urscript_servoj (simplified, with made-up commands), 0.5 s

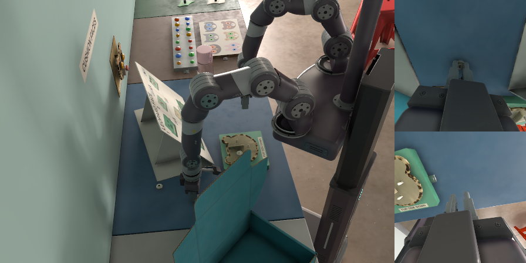R joints -27 26 46 94 0 15 -9, 357 -37 101, 0 0 -100, 58 -81 0, 20. L joints 45 47 37 89 0 7 -15, 307 434 20, 0 0 -100, 49 -87 0, 13. Torso joints 880. Base. Camera -261 1121 1229, 44 -57 -70, -83 -56 -6
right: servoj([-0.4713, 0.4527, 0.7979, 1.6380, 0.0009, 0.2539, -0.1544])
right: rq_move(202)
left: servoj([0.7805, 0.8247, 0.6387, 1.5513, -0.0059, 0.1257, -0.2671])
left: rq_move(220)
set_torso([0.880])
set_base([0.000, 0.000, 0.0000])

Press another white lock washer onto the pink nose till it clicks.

right: servoj([-0.4703, 0.4509, 0.7982, 1.6397, 0.0020, 0.2533, -0.1565])
left: servoj([0.6771, 0.5524, 0.6905, 1.8126, -0.0317, 0.0812, -0.1457])
left: rq_move(255)
set_base([0.000, 0.000, -0.0002])
